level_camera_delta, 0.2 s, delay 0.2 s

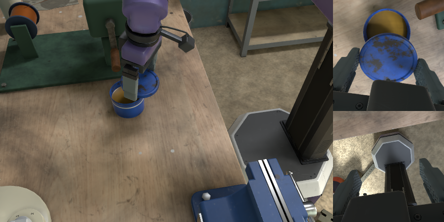R 93 317 777, 0 100 0, -17 0 99, 94. L -65 500 517, -12 99 5, 37 0 93, 88. Camera 601, -1 76 65, 100 1 0

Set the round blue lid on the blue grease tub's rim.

R501500500 L474506502501500505490
